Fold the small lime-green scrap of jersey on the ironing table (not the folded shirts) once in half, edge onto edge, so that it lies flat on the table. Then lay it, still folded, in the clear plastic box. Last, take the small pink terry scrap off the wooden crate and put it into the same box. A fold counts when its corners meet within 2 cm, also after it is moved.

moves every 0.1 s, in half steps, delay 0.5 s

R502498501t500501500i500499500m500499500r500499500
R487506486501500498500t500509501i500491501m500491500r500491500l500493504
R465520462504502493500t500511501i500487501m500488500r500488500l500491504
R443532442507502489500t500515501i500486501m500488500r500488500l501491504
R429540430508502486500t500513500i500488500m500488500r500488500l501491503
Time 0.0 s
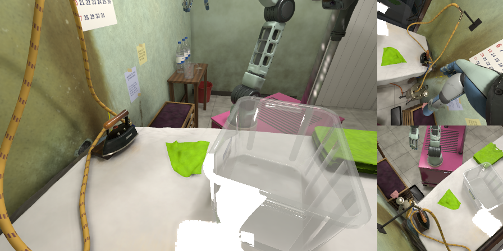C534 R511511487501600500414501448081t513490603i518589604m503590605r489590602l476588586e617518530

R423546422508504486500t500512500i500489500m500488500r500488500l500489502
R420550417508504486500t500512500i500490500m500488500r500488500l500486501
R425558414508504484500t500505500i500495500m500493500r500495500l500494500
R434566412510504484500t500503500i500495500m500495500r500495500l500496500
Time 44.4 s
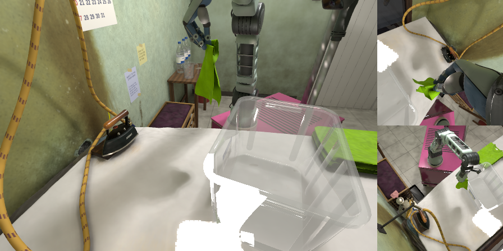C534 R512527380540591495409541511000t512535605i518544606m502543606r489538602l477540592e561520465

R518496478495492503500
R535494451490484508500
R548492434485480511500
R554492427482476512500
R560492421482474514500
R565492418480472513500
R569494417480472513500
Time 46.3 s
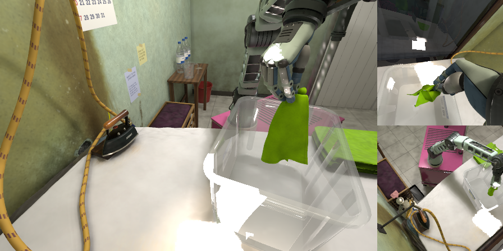C534 R547543326524597491414517452000t512535605i518544606m502543606r489538602l477540592e570529444

R499600496512498503500
R506588510508498502500
R513568530504498499500e497484520
R518554542502500499500e498476531
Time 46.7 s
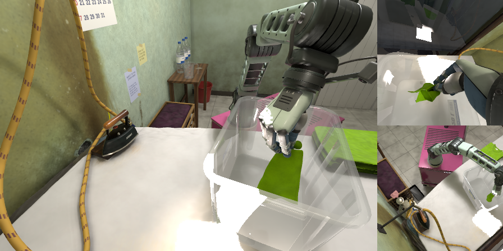C534 R547567318523597503416521450000t512535605i518544606m502543606r489538602l477540592e569536435

R519548544502500499500
R522546543503500497500
R520546542503500495500
R520548542503500495500
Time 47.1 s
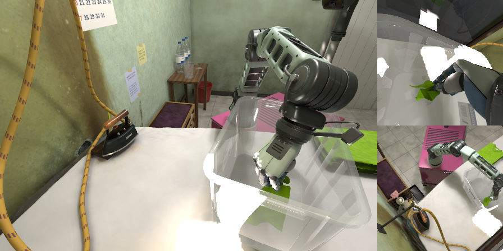C534 R547590317521597512417524450000t512535605i518544606m502543606r489538602l477540592e569538432

R518546540503500495500
R517546538503500495500
R517544538503500495500
R517542538503500495500
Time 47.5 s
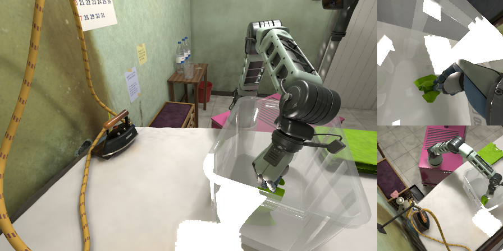C534 R551602326523596514418527450000t512535605i518544606m502543606r489538602l477540592e570533439

R517542538503500495500
R516540535503500495500
R516538533
R513532528501500496500
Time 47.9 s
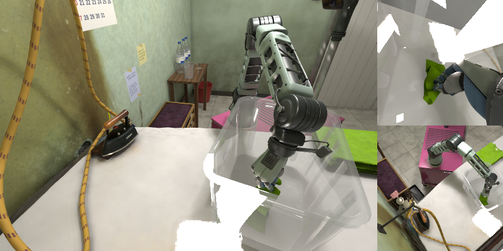C534 R555613335527595516419531451000t512535605i518544606m502543606r489538602l477540592e570530443

R511522521
R505512512
hold
hold
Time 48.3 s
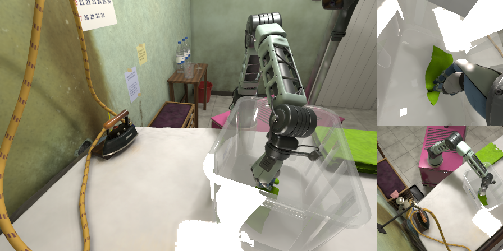C534 R559622342530593519420536452000t512535605i518544606m502543606r489538602l477540592e570528445

hold
R504484507502500499500
R511472513503500497500
R518470519503498495500
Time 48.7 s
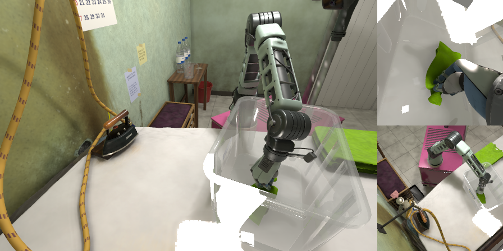C534 R561628347532593519421537452000t512535605i518544606m502543606r489538602l477540592e571527447

R523476524
R523482529501498496500
R527490532501496496500
R525494529503496497500
R523494524
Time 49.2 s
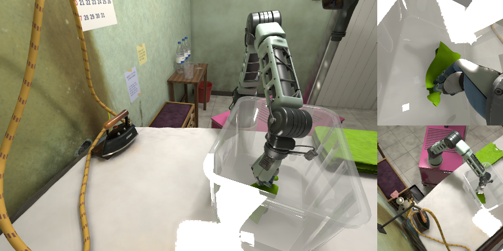C534 R562625348533592520421539452000t512535605i518544606m502543606r489538602l477540592e571526448

R514496516501498498500
hold
R500498500
hold
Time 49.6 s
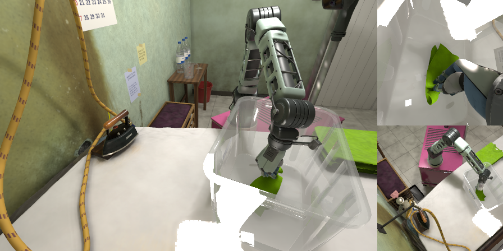C534 R567622354536591522423542451000t512535605i518544606m502543606r489538602l477540592e572523454

hold
hold
R494506509502496499500
R484514512503492497500
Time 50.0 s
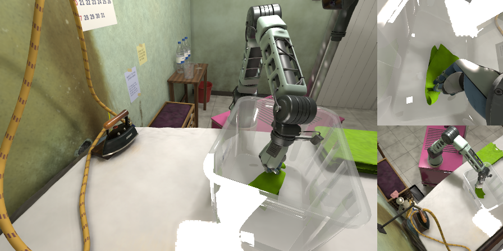C534 R570621357537590524425544451000t512535605i518544606m502543606r489538602l477540592e573522456

R482518514503492497500
R484516514503492497500
R491510510501494498500
hold
hold
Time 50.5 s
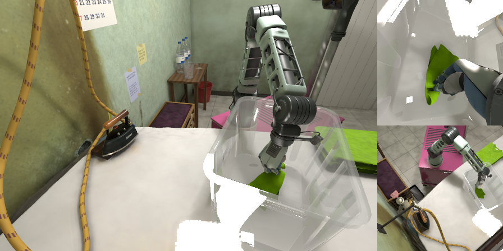C534 R570622357537590525426544450000t512535605i518544606m502543606r489538602l477540592e572522456

hold
Rt502515494i499492497m502496498r500502500l499502500
Rt502502498i500502499m501505499r500507500l498510501
Rt501488500i500513500m501514500r498519501l499519501
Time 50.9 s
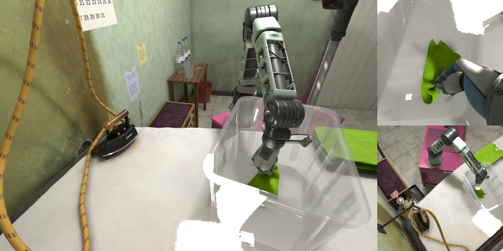C534 R566626360537588529430547447000t512535605i518544606m502543606r489538602l477540592e570523456

Rt501482500i499516500m500517500r499520500l500519500
Rt501482500i499515499m500513499r500515500l501511499
Rt500490499i500508499m500507499r501508499l501507499
Rt500497500l501504499
Rr501502500
Ri500499500
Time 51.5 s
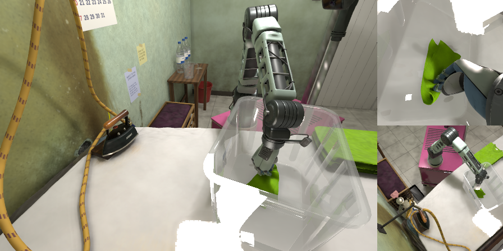C534 R566626360537588528430547447001t512534604i518547606m503548605r489545602l475549593e570523456

Ri500499500
hold
hold
hold
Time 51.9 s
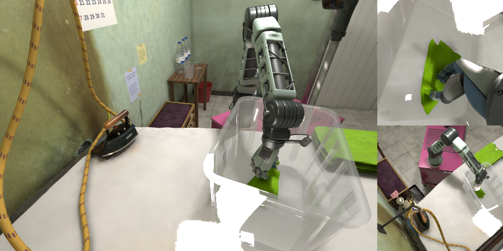C534 R566626360537588528430547447031t513517604i518562605m503561605r489561602l476562592e570523456

hold
R498478499500502500500
R497444497500504500500
R496426499500514500500
R498432508500526500500
R498444514501534498500
R498456516501538498500
R498464516501538498500
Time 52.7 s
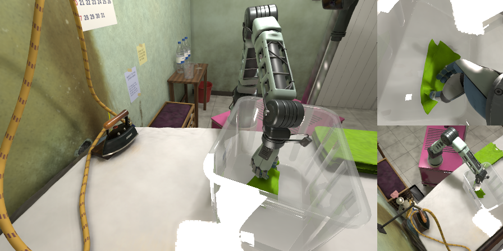C534 R566624360538588528429547447031t513518605i518561605m503562605r490562602l477563592e570522456

R499470518501538498500
R499472520501538498500
R499472518500538500500
R499472518500538500500
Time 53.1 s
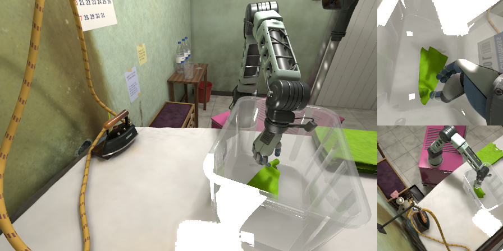C534 R565610360542588522422547460031t513518605i518561605m503562605r490562602l477563592e572520462

R501472519501538498500
R501472519501538498500
R499472518501536498500
R500474516501532498500
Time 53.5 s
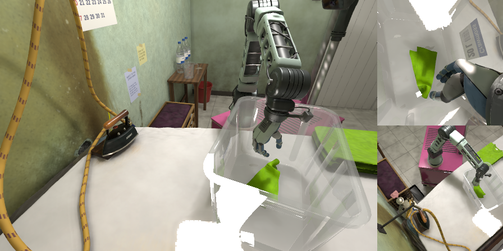C534 R565603363548587509414549484031t513518605i518561605m503562605r490562602l477563592e574518466

R502478515500530500500
R503484511500522500500
hold
hold
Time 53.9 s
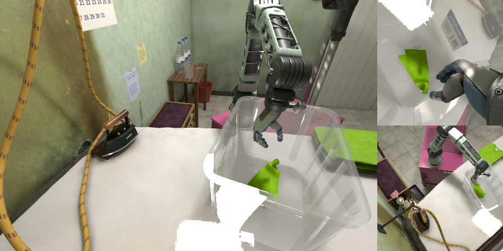C534 R565598367549587495413549509031t513518605i518561605m503562605r490562602l477563592e576516470

hold
R503516472500504500500t500499499i500501500l500501500
R506534439500510500500
R507548419500512500500t500499500
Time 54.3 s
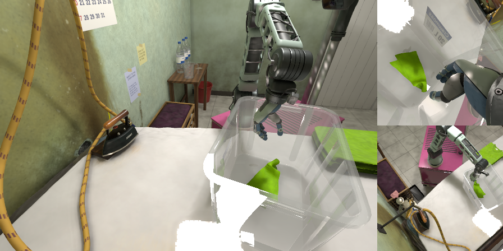C534 R565593369547587484418550527031t513518605i518561605m503562605r490562602l477563592e577515474

R508550415500514500500
R508554413500514500500
R508556415498514499500
R506556429498510499500
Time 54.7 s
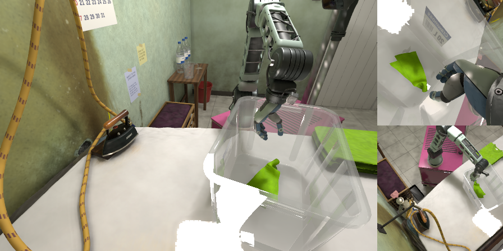C534 R565594367547587483418550529031t513518605i518561605m503562605r490562602l477564592e577516471

R504556443500508500500
R504554460
R503550472
R503540482
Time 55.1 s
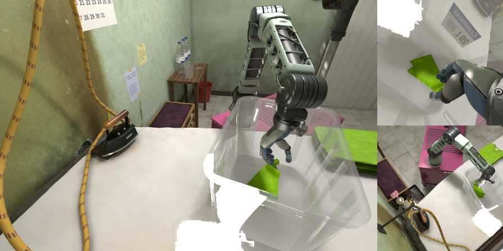C534 R566606348545587479421550537033t513517605i518562605m503562605r490562602l477564592e575524452

R501532488
R502516494
hold
hold
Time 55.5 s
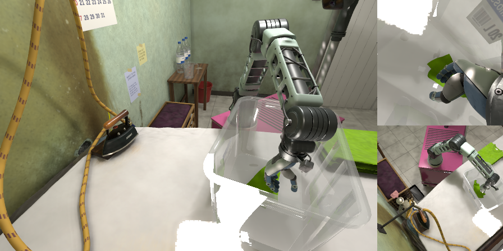C534 R567619335544587477424550542032t513517605i518562605m503562605r490562602l477564592e574533437

hold
hold
hold
hold
